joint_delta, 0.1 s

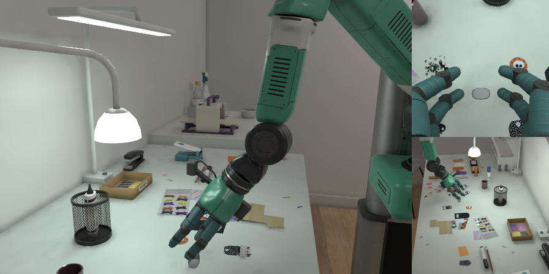R joints 63 42 128 35 -28 81, 230 -482 795, 0 -59 -81, -100 0 0, 51, tips 18 -34 146, 18 33 146, -18 33 146, -18 -33 146. Torso joints 737. Camera 810 -307 1138, -95 -23 -22, -23 97 0

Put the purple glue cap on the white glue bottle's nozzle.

R500525498476480528493t500504501i500496501m500496501r500504501
